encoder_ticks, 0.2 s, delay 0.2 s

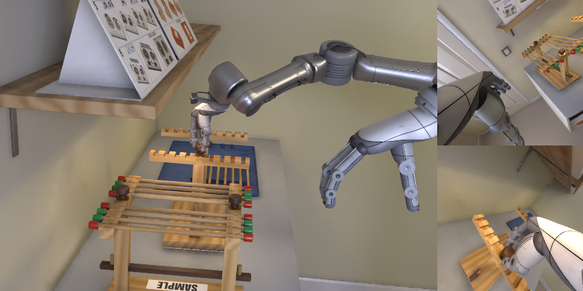R joints 92 33 -93 64 70 -89 114, 829 -200 309, 0 1 -100, 46 -89 0, 21, tips 16 32 134, 26 69 135, 7 70 135, -11 64 132. L joints 22 86 8 131 80 -89 46, 520 432 460, 0 0 -100, -100 0 0, 104, tips 9 10 133, 25 -112 135, 6 -113 135, -11 -113 131. Torso joints 891. Base. Camera 716 1145 755, 4 -95 -31, -100 -7 6
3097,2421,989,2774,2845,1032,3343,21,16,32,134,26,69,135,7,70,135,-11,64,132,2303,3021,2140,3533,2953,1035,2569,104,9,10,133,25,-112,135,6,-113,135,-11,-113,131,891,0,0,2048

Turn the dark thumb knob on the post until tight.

3097,2412,989,2761,2849,1019,3347,6,17,53,127,24,56,131,6,63,133,-11,65,132,2302,3021,2142,3533,2954,1035,2569,104,9,10,133,25,-112,135,6,-113,135,-11,-113,131,891,0,0,2048
